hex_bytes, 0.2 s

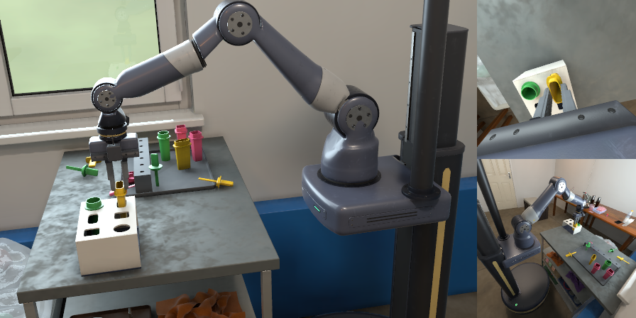R -313 540 1244, 0 100 0, 98 0 19, 20. Base. Camera 683, -2 36 93, 100 4 0

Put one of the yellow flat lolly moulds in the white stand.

7FF806924800800800E60800800800
